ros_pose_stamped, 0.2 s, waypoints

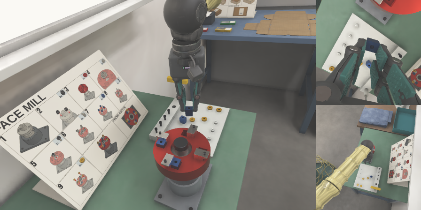R 746 -4 181, 0 0 -100, 99 12 0, 19. Base. Camera 658 434 522, 30 -73 -61, -95 -28 -14
pose: {position: {x: 0.7456, y: -0.0039, z: 0.1811}, orientation: {x: 0.663, y: 0.748, z: 0.000, w: 0.003}}
gripper: {position: 0.0192}
base: {forward: 0.0000, left: 0.0000, turn_left: 0.000}

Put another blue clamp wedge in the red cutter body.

pose: {position: {x: 0.7343, y: 0.0210, z: 0.2199}, orientation: {x: 0.689, y: 0.725, z: -0.003, w: -0.001}}
gripper: {position: 0.0005}
